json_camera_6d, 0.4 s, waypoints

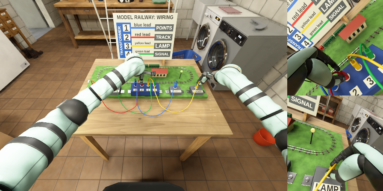R 321 -71 685, -35 51 79, 36 -70 61, 3, tips 13 28 104, 14 50 105, 6 37 58. L -11 -86 675, 7 66 75, 0 75 -66, 5, tips 13 -26 104, 14 -50 104, 5 -37 60. Base. Head 0 40. Camera 549, 0 -66 -75
{"right": {"position": [0.321, -0.071, 0.685], "rotation": [-0.864, -0.500, -0.064, 0.361, -0.702, 0.614], "gripper": 0.003, "thumb": [0.013, 0.028, 0.104], "index": [0.014, 0.050, 0.105], "middle": [0.006, 0.037, 0.058]}, "left": {"position": [-0.011, -0.086, 0.675], "rotation": [0.997, -0.048, -0.057, -0.002, 0.751, -0.660], "gripper": 0.005, "thumb": [0.013, -0.026, 0.104], "index": [0.014, -0.050, 0.104], "middle": [0.005, -0.037, 0.060]}, "base": [0.000, 0.000, 0.000], "head": [0.002, 0.704]}

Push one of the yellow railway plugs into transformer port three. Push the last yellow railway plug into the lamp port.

{"right": {"position": [0.327, -0.076, 0.677], "rotation": [-0.864, -0.500, -0.062, 0.361, -0.700, 0.616], "gripper": 0.017, "thumb": [0.013, 0.018, 0.104], "index": [0.013, 0.060, 0.105], "middle": [0.006, 0.037, 0.063]}, "left": {"position": [-0.011, -0.093, 0.668], "rotation": [0.997, -0.048, -0.057, -0.001, 0.751, -0.661], "gripper": 0.018, "thumb": [0.012, -0.019, 0.105], "index": [0.013, -0.060, 0.105], "middle": [0.005, -0.037, 0.062]}, "base": [0.000, 0.000, 0.000], "head": [0.002, 0.705]}
